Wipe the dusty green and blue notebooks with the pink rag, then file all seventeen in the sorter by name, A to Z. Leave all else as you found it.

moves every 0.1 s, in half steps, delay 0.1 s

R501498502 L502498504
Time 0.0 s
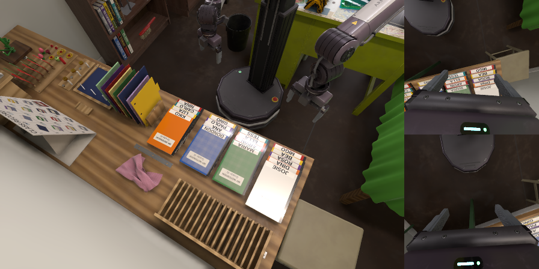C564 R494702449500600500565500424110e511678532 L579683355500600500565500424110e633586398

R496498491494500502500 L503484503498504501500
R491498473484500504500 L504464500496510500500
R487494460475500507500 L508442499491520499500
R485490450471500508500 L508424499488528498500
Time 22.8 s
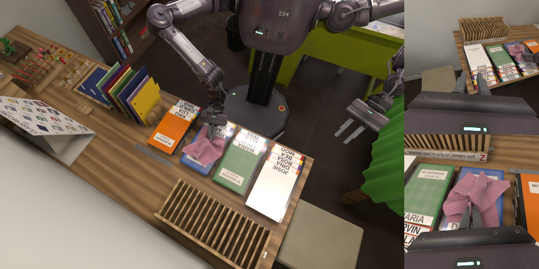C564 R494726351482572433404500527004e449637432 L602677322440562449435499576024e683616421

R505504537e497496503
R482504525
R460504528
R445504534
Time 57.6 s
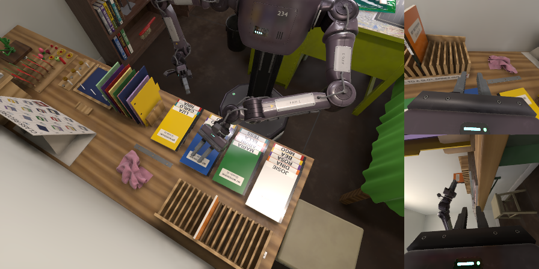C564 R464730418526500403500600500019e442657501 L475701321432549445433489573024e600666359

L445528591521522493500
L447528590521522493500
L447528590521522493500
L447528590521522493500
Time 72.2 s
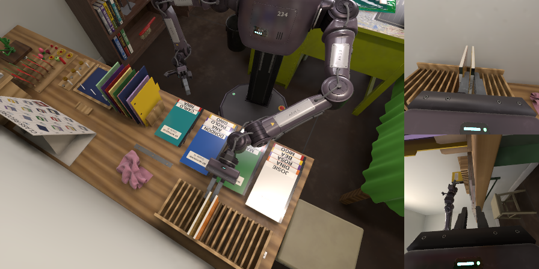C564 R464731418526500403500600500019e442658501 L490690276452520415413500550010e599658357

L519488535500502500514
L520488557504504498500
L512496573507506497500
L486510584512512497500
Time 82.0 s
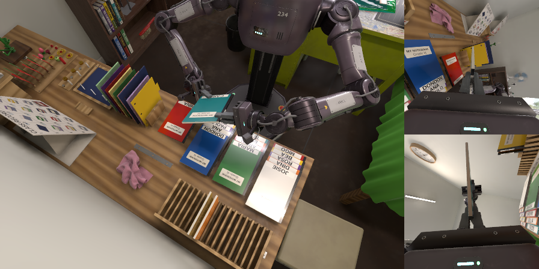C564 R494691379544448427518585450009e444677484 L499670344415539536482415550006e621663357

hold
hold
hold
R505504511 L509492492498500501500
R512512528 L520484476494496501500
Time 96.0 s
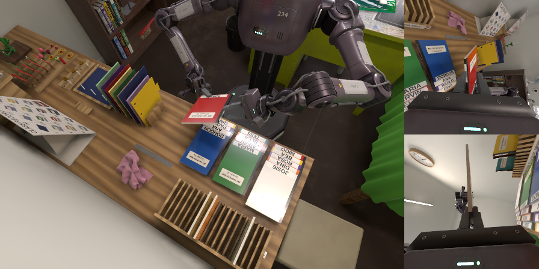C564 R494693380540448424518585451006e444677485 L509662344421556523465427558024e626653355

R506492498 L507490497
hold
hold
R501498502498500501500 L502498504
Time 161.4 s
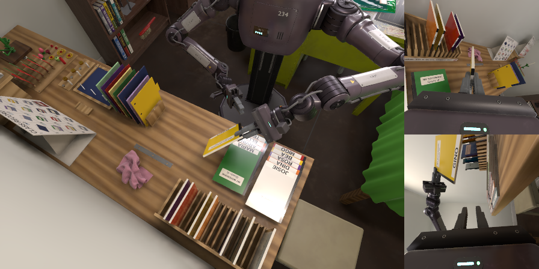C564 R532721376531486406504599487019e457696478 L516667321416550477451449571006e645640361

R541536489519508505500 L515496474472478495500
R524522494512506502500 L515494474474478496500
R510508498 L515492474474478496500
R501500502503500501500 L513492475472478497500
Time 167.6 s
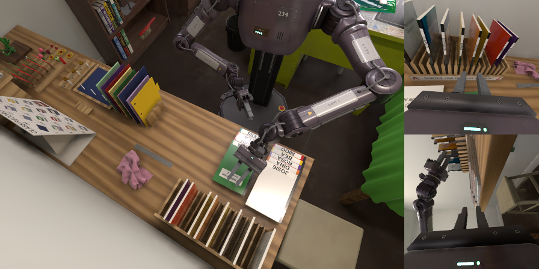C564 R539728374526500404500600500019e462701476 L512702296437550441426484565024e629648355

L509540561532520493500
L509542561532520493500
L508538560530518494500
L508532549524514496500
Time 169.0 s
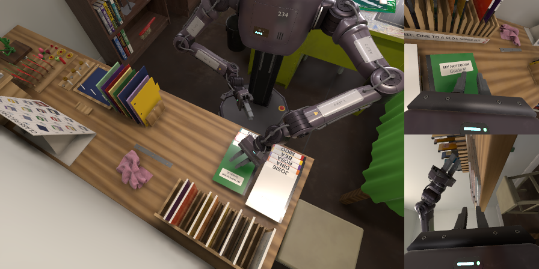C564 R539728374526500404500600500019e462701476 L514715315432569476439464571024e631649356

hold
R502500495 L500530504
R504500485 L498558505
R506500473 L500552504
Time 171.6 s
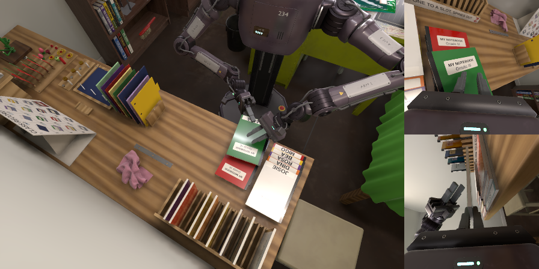C564 R539717365527495404502600495006e459699472 L534707338427567491446450568024e656645367

R444442511468494492500 L495398472517510508500
R441444514467494490500e472470510 L490394482514510507500
R443446514468494492500 L485394491516510506500
R443444514468494492500 L478398499516510506500
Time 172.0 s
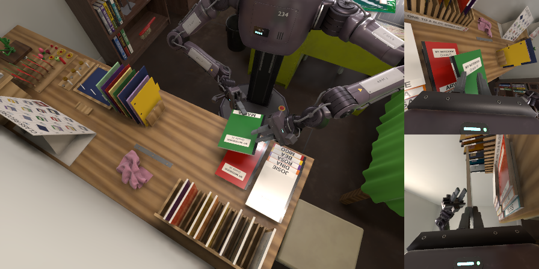C564 R526704367531472409508596473006e453692475 L533684332423563506455438564024e653639365

R443446514470492491500 L471406508515510504500
R445448513470492491500 L467414514515510504500
R457458512475496493500 L472434512515510504500
R473472507485498496500 L483456507513508505500
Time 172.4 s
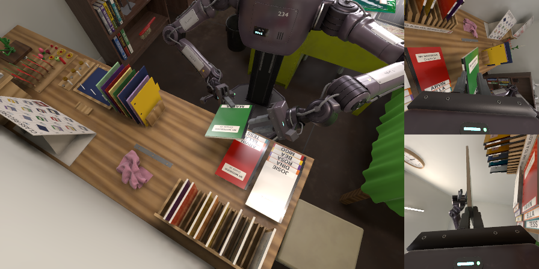C564 R514693370533451420516587453006e451689477 L527664334421558519462429559024e645634361

R487484505492498497500 L495478504508504503500
R497494503 L501492502
hold
hold
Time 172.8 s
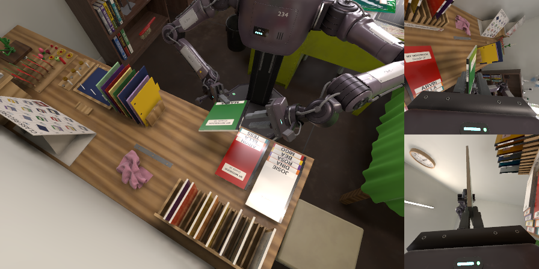C564 R512691370533447422518584450006e450689478 L525660334421556524465426557024e644634361

hold
hold
L502500504
L502502504
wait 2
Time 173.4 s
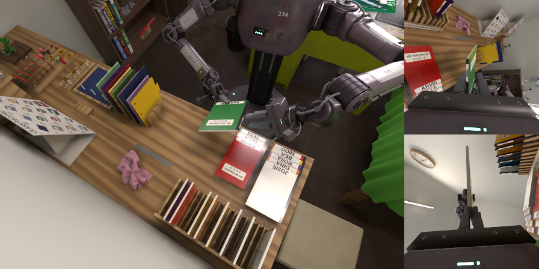C564 R512691370533447422518585450006e450689478 L525661334421556524465426557024e644634361

hold
L496504502503502507500
L491512499508506514500
L487522495512508519500
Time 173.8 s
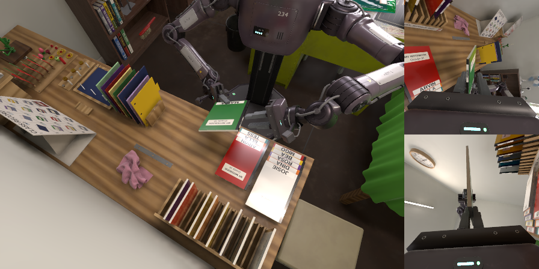C564 R512691370533447422518585450006e450689478 L524662334419551527470422555024e644636361

L481528495514510522500
L471528504510508518500
L464522513504504509476e476516490
L466514517
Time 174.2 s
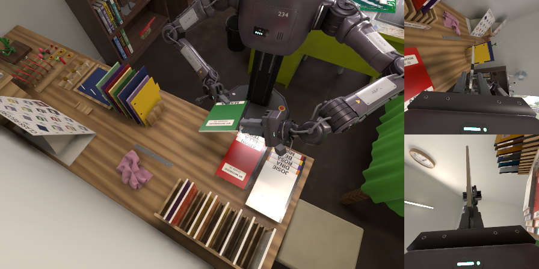C564 R512691370533447422518585450006e450689478 L519668333415539535482416551024e641642359

L476510515
L488504507
hold
hold
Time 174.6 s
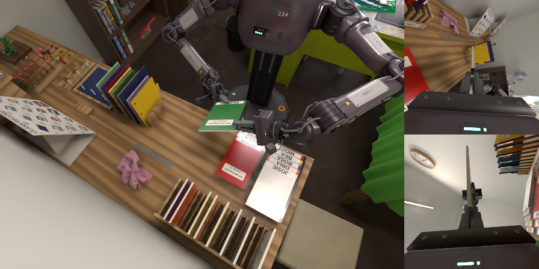C564 R511691370533447422518585450006e450689478 L515670335415539536482415550006e638643358

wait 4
R501498502498500501513
hold
hold
hold
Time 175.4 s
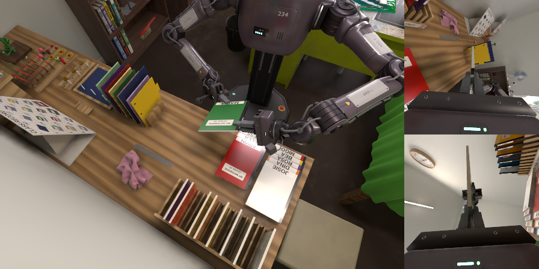C564 R511691370533447422518584450019e451689478 L515670335415539535482416551006e638643358

R502500504 L503496501
R507506517 L506490489497496499500
R514516533 L510482476491492499500
R521530545504502500500 L503486477484486498500
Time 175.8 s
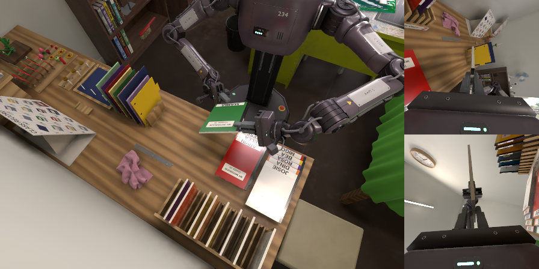C564 R513693373533447422518585450020e451689479 L516668332414541532480417553006e639642358

R530542550507502501500 L497494482477480497500
R539552531515504504500 L490496487472478497500
R543558508523506508500 L490498487472478495500
R545562494527506508500e509514490 L492498486473478494500
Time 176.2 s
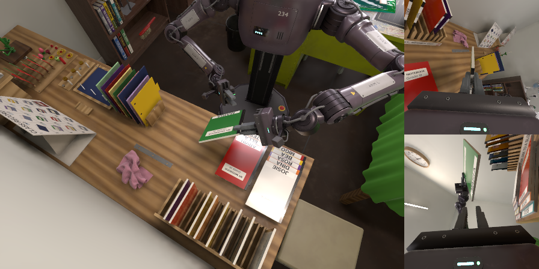C564 R520702380532455417514589457019e452691482 L514668329412547512470428563006e642641359

R547562487530506509500 L493498483474478496500
R546562485533506510500 L493498483474478496500
R545564489532506508500 L492496486472478497500
R545564489532506508500 L493494488472478497500
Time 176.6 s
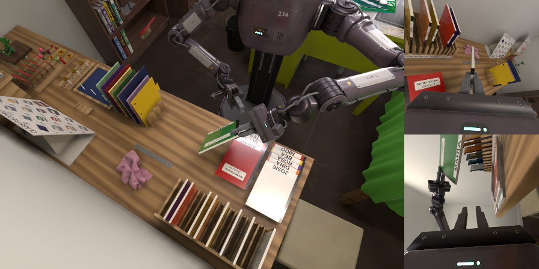C564 R531718377530480407506598481019e457696480 L512667324415550483454446570006e642639360

R543560488530506509500 L493496488474478496500
R534548492523506508500 L492494486474478496500
R523532497517504504500 L492494486472478495500
R511514500510502502500 L495494487472478495500
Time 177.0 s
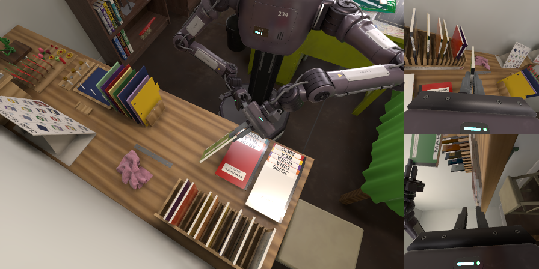C564 R538729375526499404501600499019e462701478 L510667321422547458440463571006e639637359

R503502501 L495494487472478497500
L495492487472478497500e467488490
R500498500 L495494487474478496500
L495492487474478496500
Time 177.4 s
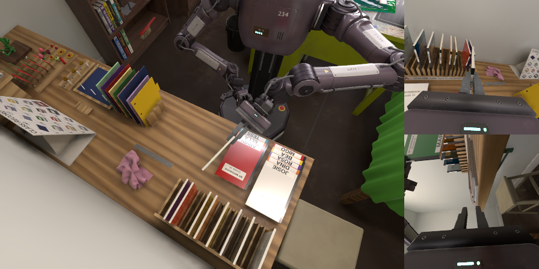C564 R539730374526500403500600500019e462701478 L509666317433539437427480565006e633635357

L495492489472478497500
L495490489472478495500
L497490488474478496500
L499492492479482496500
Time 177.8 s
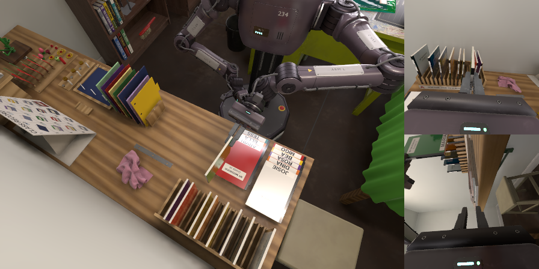C564 R539729374526500403500600500019e462701478 L508664314446526420416495554006e623634355

L498496496484488498500
L500496500491494499500
hold
L503496501
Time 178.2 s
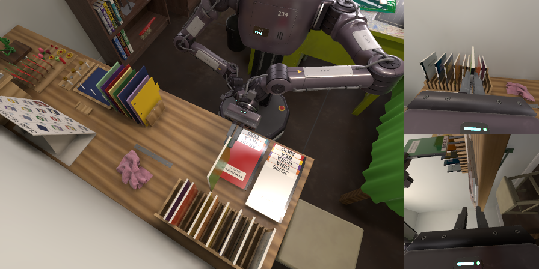C564 R538729374526500403500600500019e462701478 L507664313451521415413500550006e620634355

hold
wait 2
L502496504
hold
hold
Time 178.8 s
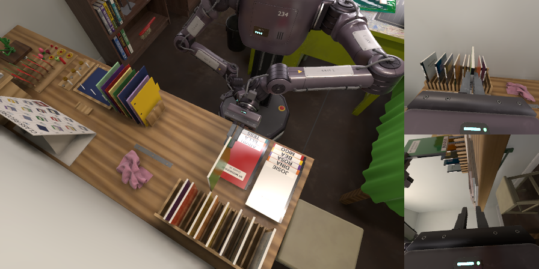C564 R539729374526500403500600500019e462701478 L507664313451521415413500550006e620634355

hold
L488498483498500501500
L475498461
L458500437
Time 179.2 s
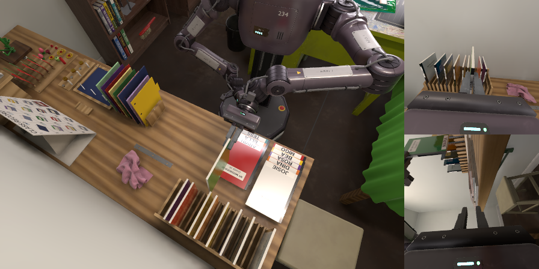C564 R539729374526500403500600500019e462701478 L505664309451521415413500550006e617633355

L447504422498500501500
L445506417
L449510422
L458518433496500502500
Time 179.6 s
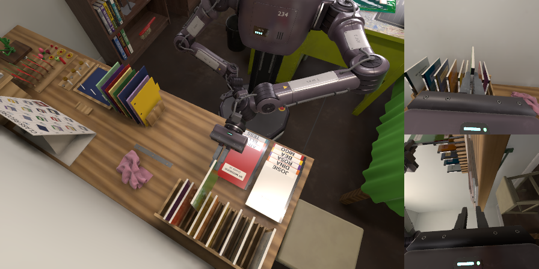C564 R538729374526500403500600500019e462701478 L494666293452520415413500550006e608632355

L466530445
L472540455
L480544463
L489552479
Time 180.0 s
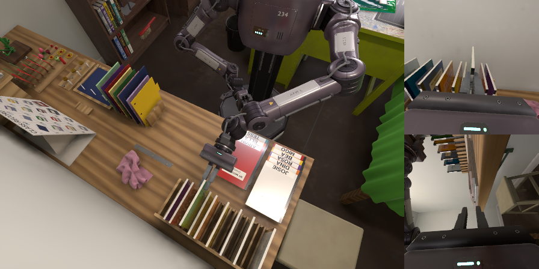C564 R538729374526500403500600500019e462701478 L486674280451519415413500549006e594638357

L497556493
L502554499
L504550498500500500510
L500538500502500499504
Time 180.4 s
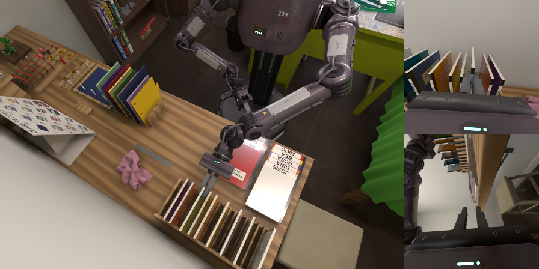C564 R539729374526500403500600500019e462701478 L485687279451519415413500550006e591644358

L500524500502500499500
hold
L502506499
hold
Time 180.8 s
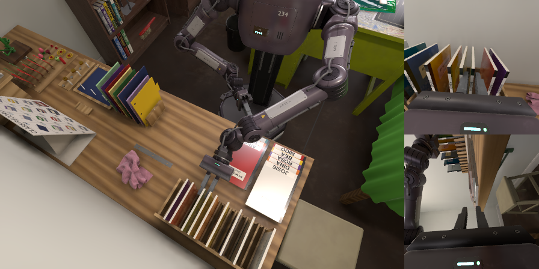C564 R538729374526500403500600500019e462701478 L485690278451520415413500550010e590646358

hold
hold
hold
hold
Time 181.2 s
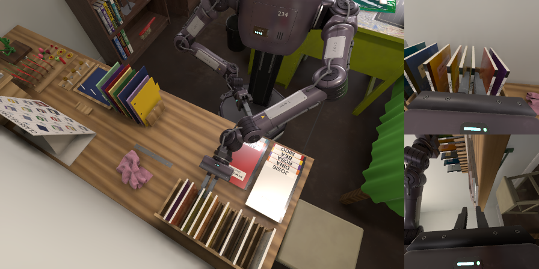C564 R538729374526500403500600500019e462701478 L485690278451520415413500550010e590646358

hold
hold
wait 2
L504498500
hold
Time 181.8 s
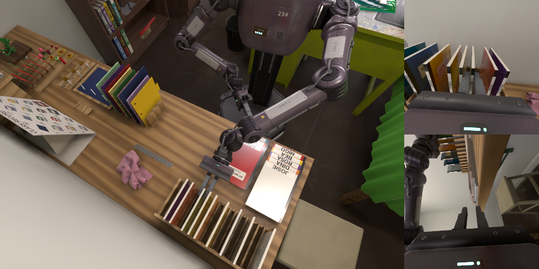C564 R538729374526500403500600500019e462701478 L485690278451520415413500550010e590646358

hold
hold
L511492521e509486496
L524488540500500500514
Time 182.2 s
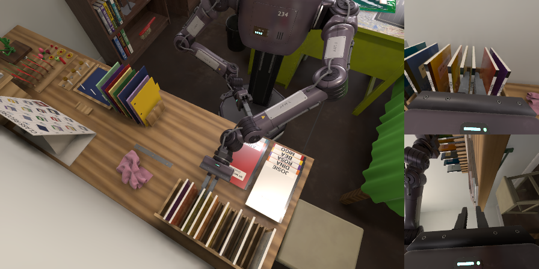C564 R538729374526500403500600500019e462701478 L486690279451520415413500550010e591644357

L534492555506504499500
L542504563513508499500
L543520560521514498500
L541538556528518495500
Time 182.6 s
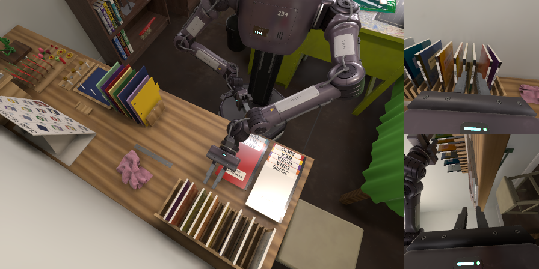C564 R539729374526500404500600500019e462701478 L493690291448526419415497553024e605640355

L542546554532520493500
L541546554533520495500
L541548556533520495500
L541548556533520495500
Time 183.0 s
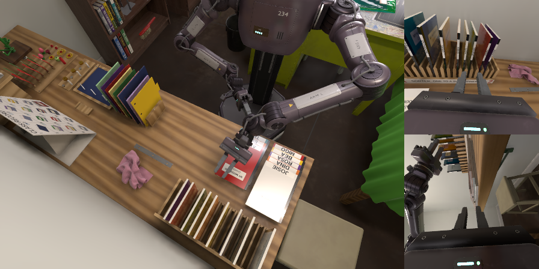C564 R539729374526500403500600500019e462701478 L502700302439546435424487563024e619641354

L543546556533520495500
L543546556533520495500e542498506
L544544557532520493500e538496508
L541542554530520494500
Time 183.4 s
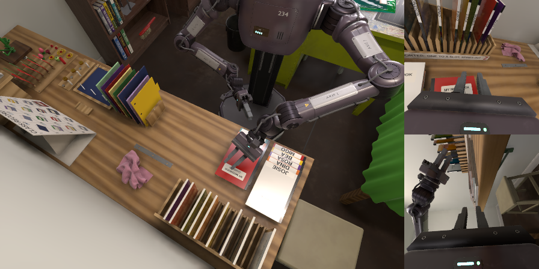C564 R539729374526500403500600500019e462701478 L510709313433560455432475569024e627641355

L532534545526516495500
R501500502 L525524533518512497500
L512510519510506498500
hold
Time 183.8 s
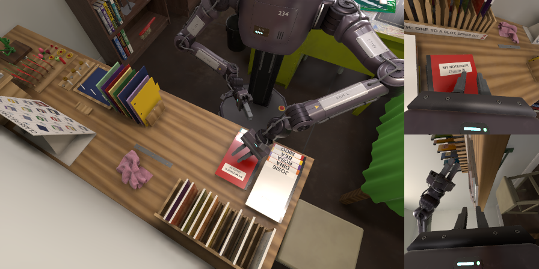C564 R539730374526500403500600500019e462701478 L518717323431569477440464571024e634642357

hold
L500498500
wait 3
L498500501
hold
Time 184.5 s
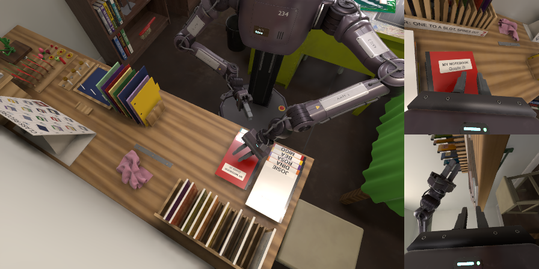C564 R539730374526500403500600500019e462701478 L518717323432569477439464571024e634642357

L499498503
hold
hold
R503500492 L503528501
R506500482 L503556503
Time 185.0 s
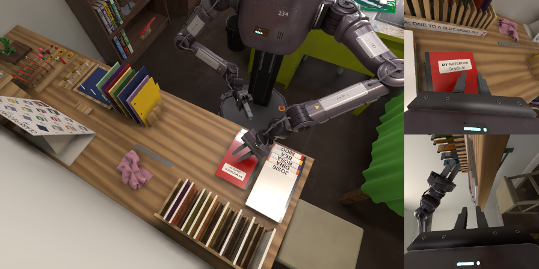C564 R539730374526500403500600500019e463701477 L518717323431569477440464571024e633643356

R510502472 L502550504
R514502466 L502524504
R513500470 L509508516
R507500480 L520506533
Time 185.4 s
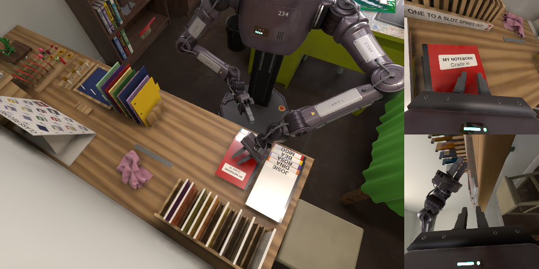C564 R541730368526500403500600500019e465703474 L518726323431569477440464571024e632646356

R504500490 L532506554
L538506569e538496512
L543506575
R499498503500500500480 L543506575
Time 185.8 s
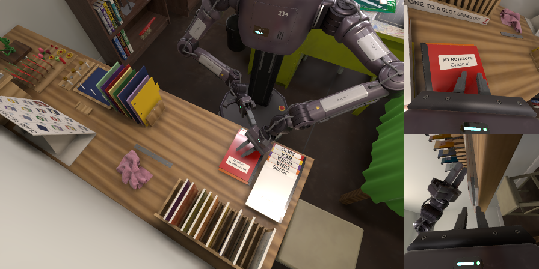C564 R542730365526500403500600500019e466705472 L525726335431568476440464571024e642646359

R499498498 L535506561
R502500495 L525506544
L513506525
hold
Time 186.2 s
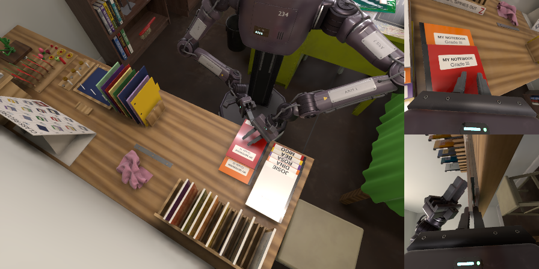C564 R542731365526500404500600500007e466705471 L531726345431568476439464571024e648647362

hold
hold
hold
R499484498e493494490 L505476507504502498500
R497470499 L507446501508504499500
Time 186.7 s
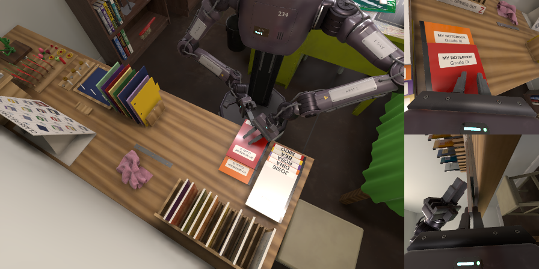C564 R542730365526500403500600500006e466705471 L531726345431569476440464571024e648647362

R494454502496498500500 L508424479517506504500
R489442505491496499500 L513424464525510509500
R475440507484494498500 L510422457524512510500e513470510
R460444508479492496500 L502418458520510507500
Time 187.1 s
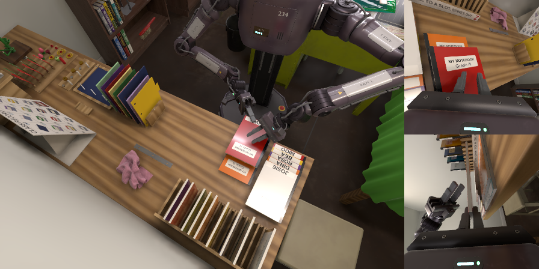C564 R540720365528497404501600497006e462702471 L534710340428568490445452569024e653641365

R450448510475490493500 L493412464518508506500
R446450512473488494500 L490408472514508507500
R447450514472488495500 L492406482511508506500
R447450514471488493500 L491404489513508505500
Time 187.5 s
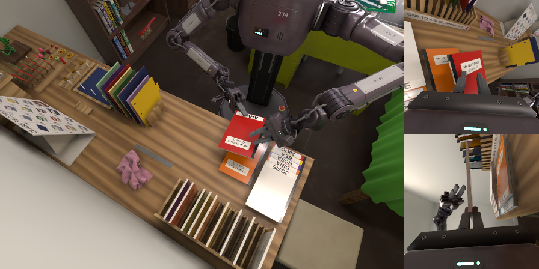C564 R528707367536475410506597476006e453692476 L532688332424564504453440565024e652634365

R447452514473490492500 L484408498513508505500
R445454513473490494500 L479414507513508505500e477472492
R445452513472488495500 L476420515513508505500e477474492
R449454513474490496500 L475426517513508505500e479480492
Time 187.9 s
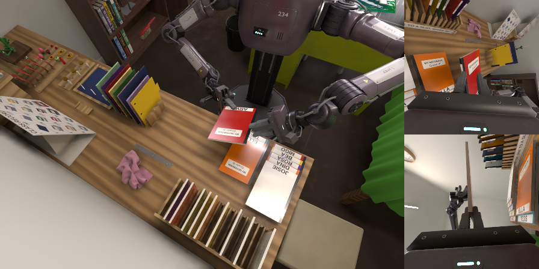C564 R516697370542456421514590458006e449687478 L528669332422560516460432561024e648628364

R463464511481492495500 L480444515513508505500
R477478508488494497500 L491462508511506506500
R489488505493498499500 L498482505
L501494502503502501500
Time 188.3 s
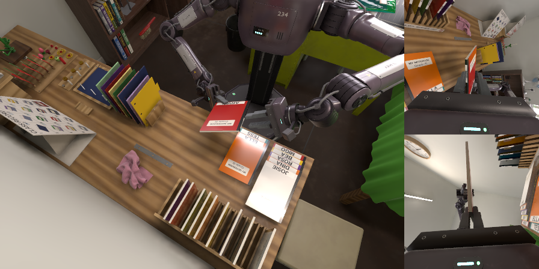C564 R509692371545447428518585450006e448685479 L525660334421556524465426557024e646627363

hold
L501500502500500500500
hold
L498504501502502506500
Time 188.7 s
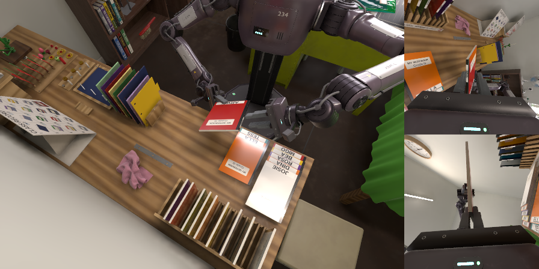C564 R509692371545447428518584450006e448686479 L525660334421556524465426557024e645627363

L493512499507506512500
L489522494512508519500
L483526496514510522500
L474526505510508518500
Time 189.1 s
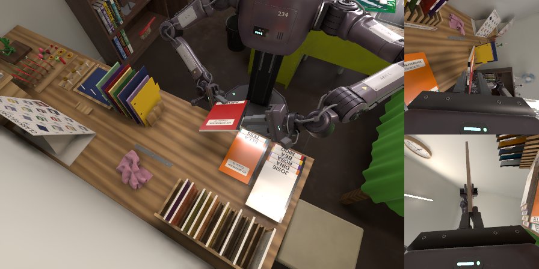C564 R510692371545447427518585450006e448686479 L522665333416543533478418552024e644634361

L464522513504504509476
L468516516502500504500
L477510512
L490504507
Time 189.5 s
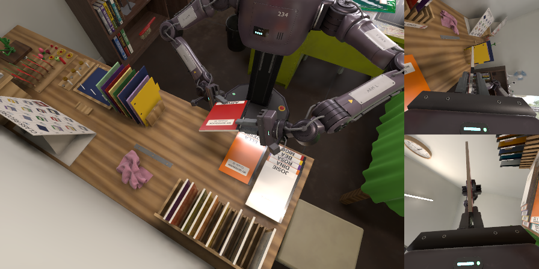C564 R509692371544447428518584450006e448686479 L516669335415539536482415550012e641637359

L497500503
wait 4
R503498501500498500513
hold
hold
hold
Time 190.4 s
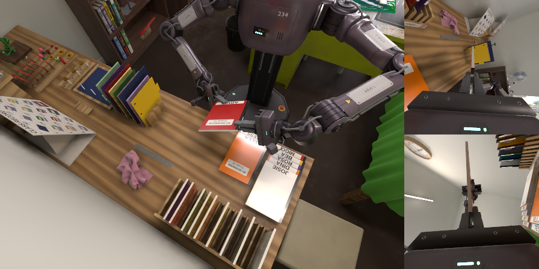C564 R509692371544447427518585450006e448686479 L515669335415539536482415550006e640638359

hold
hold
R504502509 L508492492498498501500
R509510527 L518484477496496500500
